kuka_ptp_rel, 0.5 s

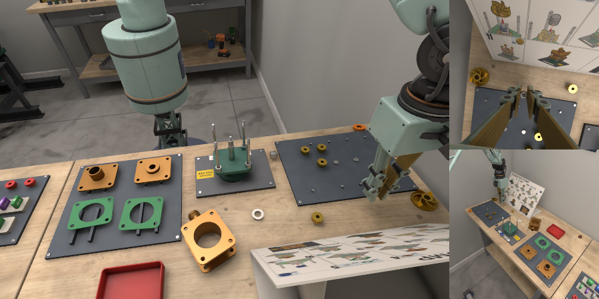R joints 54 61 72 0 46 35, 597 -785 58, 1 -1 -100, -100 -1 -1, 15. Torso joints 243. Camera 234 -1087 563, 4 70 -71, 99 -12 -7

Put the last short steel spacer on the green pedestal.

PTP_REL {A1 2.38, A2 -9.86, A3 13.11, A4 0.18, A5 -3.16, A6 -5.98}
GRIP(7.7)
